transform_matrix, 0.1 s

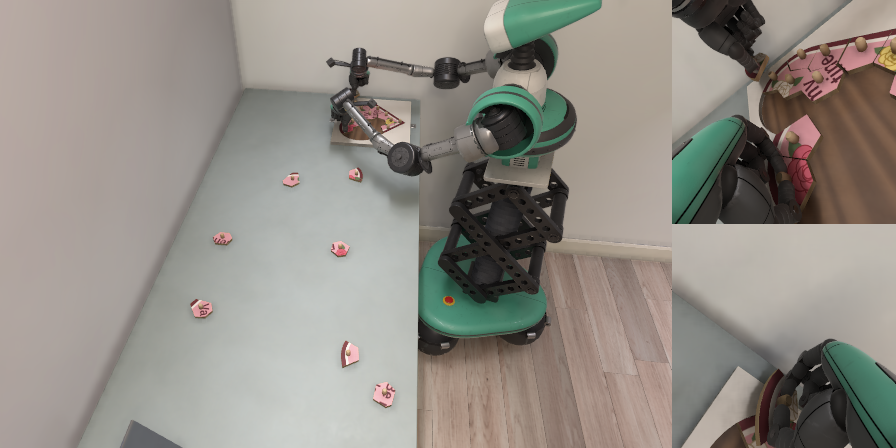R 641 -221 868, 1 1 -100, 31 -95 -1, 1, tips 18 34 106, 19 57 108, 7 44 66, -10 42 59, -22 41 54. L 603 -34 834, 3 -3 -100, -35 94 -4, 1, tips 18 -34 106, 18 -57 108, 7 -44 67, -10 -42 59, -21 -40 54. Base. Camera 23 1481 1942, 27 -66 -70, -92 -38 0
right matrix: 0.952 0.307 0.011 0.641 0.307 -0.952 0.009 -0.221 0.013 -0.005 -1.000 0.868; gripper: 0.001; thumb: 0.018 0.034 0.106; index: 0.019 0.057 0.108; middle: 0.007 0.044 0.066; ring: -0.010 0.042 0.059; little: -0.022 0.041 0.054
left matrix: -0.936 -0.351 0.033 0.603 -0.352 0.935 -0.030 -0.034 -0.021 -0.039 -0.999 0.834; gripper: 0.001; thumb: 0.018 -0.034 0.106; index: 0.018 -0.057 0.108; middle: 0.007 -0.044 0.067; ring: -0.010 -0.042 0.059; little: -0.021 -0.040 0.054
base: 0.000 0.000 0.000

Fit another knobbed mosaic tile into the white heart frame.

right gripper: 0.000; thumb: 0.018 0.037 0.105; index: 0.019 0.054 0.107; middle: 0.007 0.044 0.067; ring: -0.010 0.041 0.059; little: -0.021 0.041 0.054
left matrix: -0.939 -0.343 0.033 0.605 -0.344 0.939 -0.030 -0.035 -0.021 -0.040 -0.999 0.831; gripper: 0.000; thumb: 0.018 -0.036 0.105; index: 0.019 -0.053 0.106; ring: -0.011 -0.041 0.059
